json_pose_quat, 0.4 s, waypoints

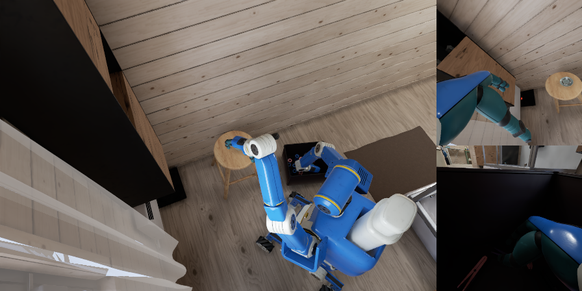R 274 -517 58, 12 -58 -80, -99 -12 -7, 15, tips 15 26 125, 15 69 126, 6 43 74. L 487 143 1091, 0 0 -100, -100 0 0, 96, tips 15 12 123, 21 -106 124, 4 -106 125. Base. Camera 159 567 2152, 35 -32 -88, -77 -63 -8
{"right": {"position": [0.274, -0.517, 0.058], "rotation": [0.183, 0.704, -0.638, 0.253], "gripper": 0.015, "thumb": [0.015, 0.026, 0.125], "index": [0.015, 0.069, 0.126], "middle": [0.006, 0.043, 0.074]}, "left": {"position": [0.487, 0.143, 1.091], "rotation": [0.001, 0.707, -0.707, -0.001], "gripper": 0.096, "thumb": [0.015, 0.012, 0.123], "index": [0.021, -0.106, 0.124], "middle": [0.004, -0.106, 0.125]}, "base": [0.000, 0.000, 0.000]}

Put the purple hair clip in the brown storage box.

{"right": {"position": [0.331, -0.516, 0.217], "rotation": [0.185, 0.703, -0.641, 0.248], "thumb": [0.015, 0.025, 0.125], "index": [0.015, 0.068, 0.126]}, "left": {"rotation": [0.001, 0.707, -0.707, 0.000]}}
